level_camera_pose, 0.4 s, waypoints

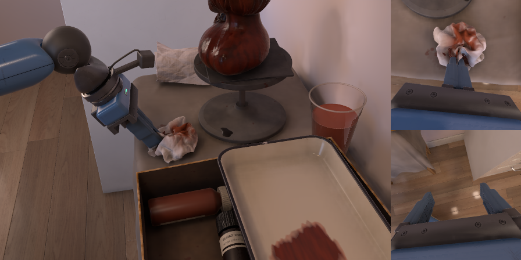R -329 394 92, 49 87 -4, 8 -10 -99, 94. L -105 520 699, 51 86 8, 7 6 -100, 3. Camera 540, -3 59 81, 100 5 0
R418599273549587496508490401094 L474630425551586508507506400003

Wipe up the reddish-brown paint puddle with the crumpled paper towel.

R418598273 L471631428551586508506505400006
